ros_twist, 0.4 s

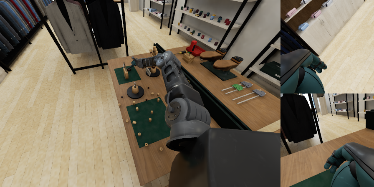R 337 -978 808, 68 -19 -71, -22 -97 4, 59, tips 15 10 124, 23 84 125, 6 84 125, -10 40 66. L 566 138 1118, 0 0 -100, -100 0 0, 96, tips 15 12 123, 21 -106 124, 4 -106 125, -13 -107 122. Base. Head -85 49. Camera 167 -78 1412, 6 -66 -75, -100 -9 0

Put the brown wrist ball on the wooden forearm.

right_twist: {linear: {x: -0.001, y: 0.000, z: -0.009}, angular: {x: 0.00, y: 0.00, z: 0.00}}
right_gripper: {position: 0.059}
right_thumb: {thumb_x: 0.000, thumb_y: 0.000, thumb_z: 0.000}
right_index: {index_x: 0.000, index_y: 0.000, index_z: 0.000}
right_middle: {middle_x: 0.000, middle_y: 0.000, middle_z: 0.000}
right_ring: {ring_x: 0.000, ring_y: 0.000, ring_z: 0.000}
left_twist: {linear: {x: 0.000, y: 0.000, z: -0.009}, angular: {x: 0.00, y: 0.00, z: 0.00}}
left_gripper: {position: 0.096}
left_thumb: {thumb_x: 0.000, thumb_y: 0.000, thumb_z: 0.000}
left_index: {index_x: 0.000, index_y: 0.000, index_z: 0.000}
left_middle: {middle_x: 0.000, middle_y: 0.000, middle_z: 0.000}
left_ring: {ring_x: 0.000, ring_y: 0.000, ring_z: 0.000}
cmd_vel: {linear: {x: 0.000, y: 0.000}, angular: {z: 0.000}}
head: {pan: 0.00, tilt: 0.00}
